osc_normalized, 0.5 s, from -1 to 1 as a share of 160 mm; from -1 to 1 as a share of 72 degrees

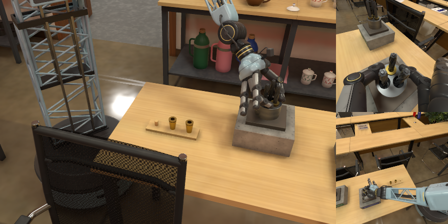R 909 453 169, 81 5 -59, 8 -100 3, 37, tips 0 -32 176, 30 117 164, 0 29 178, -30 122 159. Camera 1477 -339 822, -67 42 -61, 54 84 -1

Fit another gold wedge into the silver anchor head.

[-0.004, 0.000, 0.171, 0.000, 0.000, 0.000, 0.42, 0.000, -0.018, 0.000, 0.000, 0.017, -0.010, 0.000, 0.024, 0.000, 0.000, 0.000, 0.000]
